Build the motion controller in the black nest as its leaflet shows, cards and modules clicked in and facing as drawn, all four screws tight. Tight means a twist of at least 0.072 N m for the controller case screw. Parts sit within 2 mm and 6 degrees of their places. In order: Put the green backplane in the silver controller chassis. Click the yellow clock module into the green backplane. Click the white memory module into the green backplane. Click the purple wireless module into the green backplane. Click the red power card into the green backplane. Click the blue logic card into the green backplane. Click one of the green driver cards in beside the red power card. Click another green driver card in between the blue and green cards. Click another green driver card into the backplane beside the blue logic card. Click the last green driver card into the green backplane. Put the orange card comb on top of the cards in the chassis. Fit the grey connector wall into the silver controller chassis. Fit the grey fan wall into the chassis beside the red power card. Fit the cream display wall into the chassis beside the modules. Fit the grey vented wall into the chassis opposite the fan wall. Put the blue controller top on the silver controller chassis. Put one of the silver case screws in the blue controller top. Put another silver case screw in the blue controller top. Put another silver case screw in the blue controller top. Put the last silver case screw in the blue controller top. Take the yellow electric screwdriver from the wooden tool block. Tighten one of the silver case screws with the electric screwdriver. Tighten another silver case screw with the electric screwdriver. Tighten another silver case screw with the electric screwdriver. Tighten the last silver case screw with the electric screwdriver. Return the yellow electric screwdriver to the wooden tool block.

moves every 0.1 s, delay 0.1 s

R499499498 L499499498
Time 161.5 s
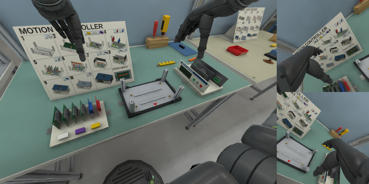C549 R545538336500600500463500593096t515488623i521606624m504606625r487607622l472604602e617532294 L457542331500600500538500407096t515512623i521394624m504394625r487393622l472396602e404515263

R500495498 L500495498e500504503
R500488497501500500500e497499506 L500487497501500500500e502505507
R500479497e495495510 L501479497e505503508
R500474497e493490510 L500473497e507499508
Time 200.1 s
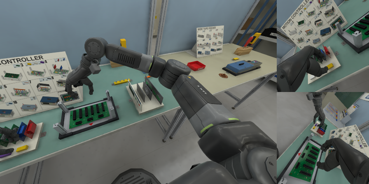C545 R442581333496600499404496472046t515516624i524577625m506578625r490540564l478540558e541556335 L379611284497600509538509408021t515472624i523437625m506435624r490460566l479461559e372555181

R553474512500523499500r500500502 L501510499t500491498i500503499m500503499r500500499l500500499
R558478513500527499500e560482498 Lt501486496i499506498m500505498r500500497l500500498
R560481514499528499500l501500501 Lt500503501i500497500m500498501r500500501l500500501
R560482513499528499500 L501499500i500495502
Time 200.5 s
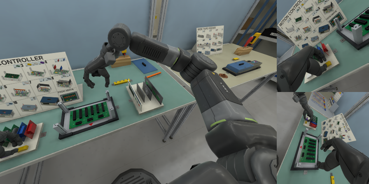C544 R465573338497600500400497508046t515516624i524577625m506578625r490540566l478540559e564550334 L379615284497600509538510408006t516461621i523441623m506439623r490460564l479461558e372555182

R560483513499527498500 L501500500i501494502r500500502
R560481513500527498500
R561481514500528499500 Lm501498501
R560482514499527499500
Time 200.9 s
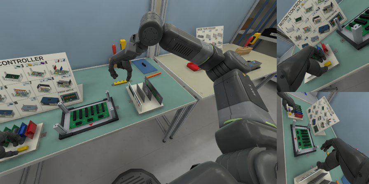C544 R490566344498600501412498547046t515516624i524577625m506578625r490540566l479540560e585546328 L379615284497600509538510408021t515471624i524435625m506436625r490460566l479461560e372555182

R554484513499524498500e535492481 Lm501498501
R545486511499521498500e527493484 Lm500498501
R532490508499515499500e518495487
R522493506500510499500
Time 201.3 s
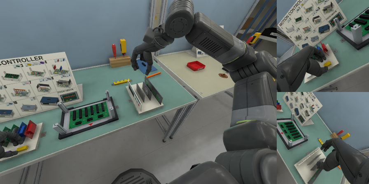C545 R508559348499600500429499571046t515516624i524577625m506578625r490540566l479540560e597543320 L379614284497600509538510408021t515472624i524435625m507435626r490460566l479461560e371555182

R511497503500505499500
hold
Lm500499500
hold
hold
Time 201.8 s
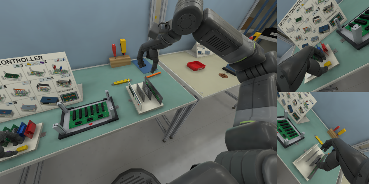C545 R511559348500600500433500574046t515516624i524577625m506578625r490540566l479540560e599543319 L379614284497600509538510408021t515472624i524435625m506435626r490460566l479461560e371555181

Lm500498500
hold
R500500501 L499500501
R500501502 Lm500499500
L499500502
R500500501 Lm500498500
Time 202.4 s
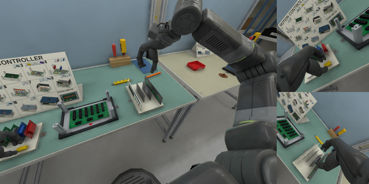C545 R511559349500600500433500574046t515516624i524577625m506578625r490540566l479540560e599543319 L379614284497600509538510408021t515472624i524435625m506436625r490460566l479461560e371555182

hold
L500501501
L500504501
L500510502m500496501
L500515502499499500500m500495502
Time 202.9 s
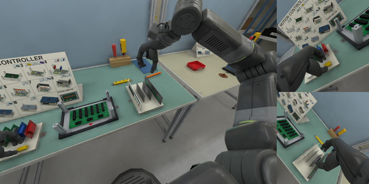C544 R511559349500600500433500574046t515516624i524577625m506578625r490540566l479540560e599543320 L378615285496599510538510408020t515472624i524435625m506438624r490460566l479461560e371555182

L500517502m500494502
L501514503t500495500i500505500m501502501
hold
Lt500495500i500506500
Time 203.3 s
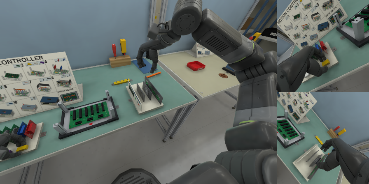C545 R511559349500600500433500574046t515516624i524577625m506578625r490540566l479540560e599543319 L378620285496599509539510409019t515470625i524437626m506436626r490460566l479461560e371556183

Lt500499500i500506500m500506500
Li500506500
Li499500499m500507499
Lt500499499m501507499
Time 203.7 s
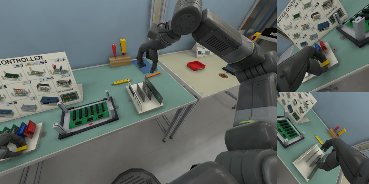C545 R511559349500600500433500574046t515516624i524577625m506578625r490540566l479540560e599543319 L378620285496600509539510409016t515471625i525442626m506439626r490460566l479461560e371556183

Lm501507499
hold
Lt501489497i500503499m500505497r500500499l500500499
Lt501480495i499508498m499508495r500500497l500500497
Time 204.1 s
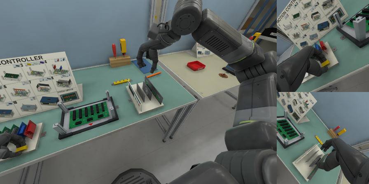C545 R511559349500600500433500574046t515516624i524577625m506578625r490540566l479540560e599543319 L378620285496600509539510409015t515472625i523441625m506442627r490460566l479461560e371556183

Lt502473491i498511496m499511493l501500497
Lm500511495r500500497
Lr500500497l501499497
L503499501i499508497
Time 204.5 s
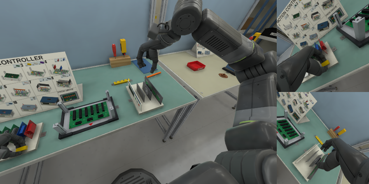C545 R511559349500600500433500574046t515516624i524577625m506578625r490540566l479540560e599543319 L378620285496600509539510409012t515470625i523443624m506443624r490460563l479461557e371556183

L504493501m499510496r500500497l500500498
L504488501r500500497l500500498
L504485501
L503487501t502477492i498510497m500511495r499499498l500499498
